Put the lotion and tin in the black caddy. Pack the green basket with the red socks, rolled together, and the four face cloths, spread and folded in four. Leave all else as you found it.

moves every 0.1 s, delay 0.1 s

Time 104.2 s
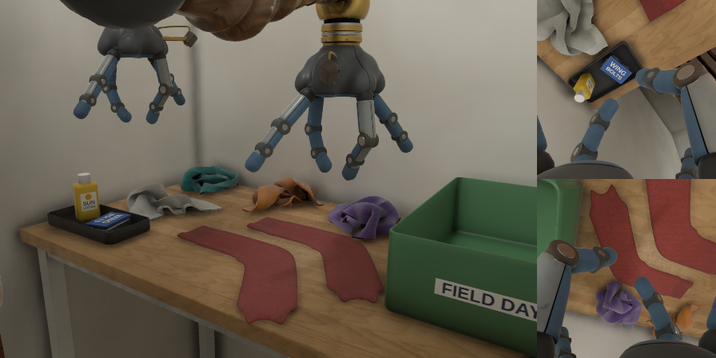C514 R526540423500600500452500588039t500470679i646500657m500529679r354500657e474483333 L435526472500600500592500461040t500530679i646500657m500470679r354500657e453449370

hold
R498499500 L500500500
R498501500 L504502500
R498504500 L510504501500501500500
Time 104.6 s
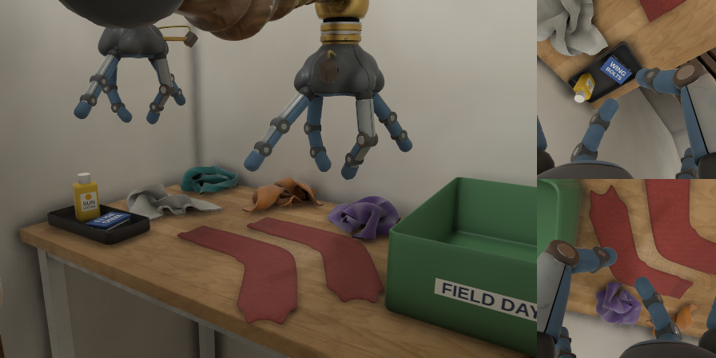C514 R525540423500600500452500588039t500470679i646500657m500529679r354500657e473483333 L436526472500600500592500461040t500530679i646500657m500470679r354500657e453449370

R499507499 L517507502500502500500
R499509499 L522510503500503500500
R499511499 L527512504500504499500
R498513500 L529513504501503499500
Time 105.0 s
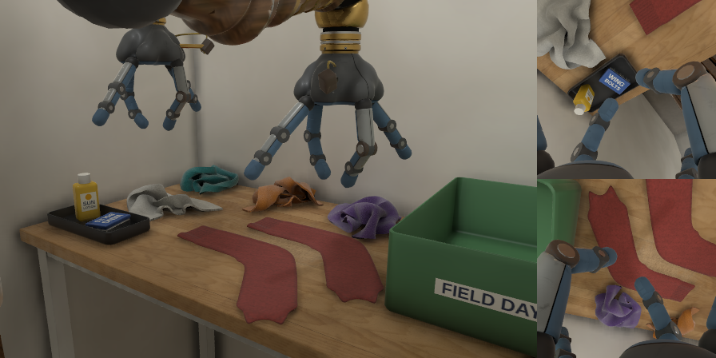C514 R525544422500600500452500588039t500470679i646500657m500529679r354500657e473483332 L445530474499600499591500458040t500530679i646500657m500470679r354500657e454449371

R498513500 L530513504501503500500
R499513499 L531512503500504499500
R499512499 L530512504501504499500
R498512500500500500500 L529513504501503499500
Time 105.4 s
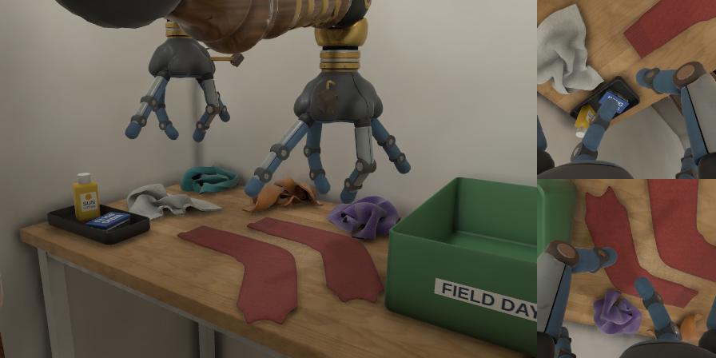C514 R526550422500600500452500588039t500470679i646500657m500529679r354500657e473483332 L459536476499600499588500453040t500530679i646500657m500470679r354500657e456448373

R498513500 L530513504501503499500
R499513500 L531513504500504499500
R499512499 L531513504500504499500
R498512499 L530513504501503499500
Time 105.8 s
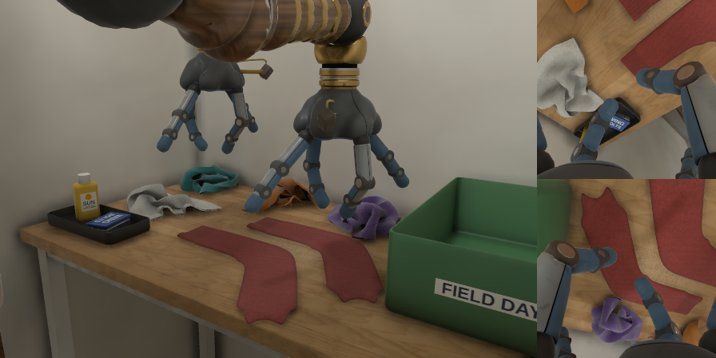C514 R525557422500600500452500588039t500470679i646500657m500529679r354500657e473483332 L473542478499600499586500448040t500530679i646500657m500470679r354500657e457448377

R498513499 L529512504501503499500
R499512499 L529513503501504499500
R499512500 L527515503
R498512500 L525518503500502499500
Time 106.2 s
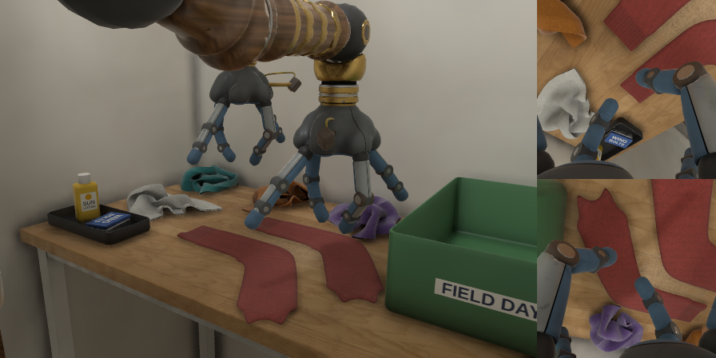C514 R525562422500600500452500588039t500470679i646500657m500529679r354500657e473483332 L486548479499600500583501444040t500530679i646500657m500470679r354500657e459447383

R498513500 L522523501
R499513500 L517527500
R499513499 L514528500
R498512499 L513529500
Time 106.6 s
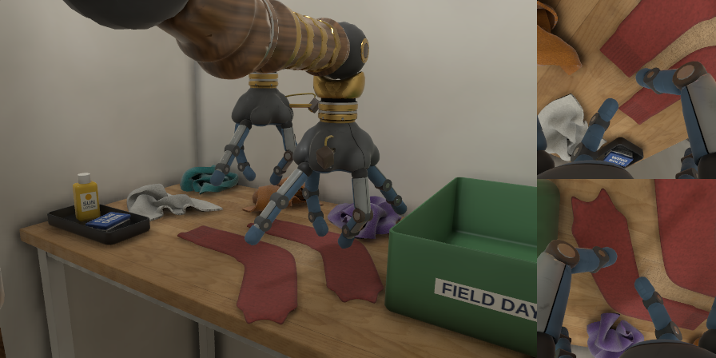C514 R525569423500600500452500588039t500470679i646500657m500529679r354500657e474483333 L497560480499600499582501443040t500530679i646500657m500470679r354500657e460448391

R498511499 L509528499
R499510500 L505525499
R499508499 L502519500
R499504499 L499514500
